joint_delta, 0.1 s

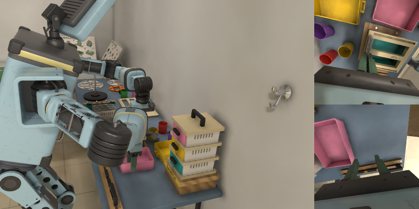R joints 108 69 -107 135 76 -77 68, 329 -286 92, 0 0 -100, 0 -100 0, 48. L joints 98 9 -84 91 77 -94 -10, 452 -22 124, 0 0 -100, -100 1 0, 4. Torso joints 453. Base. Camera 83 -1117 738, 35 85 -40, 93 -35 6

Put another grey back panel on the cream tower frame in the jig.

R502501501499502499498500 L494499494500494507501497 B500500500
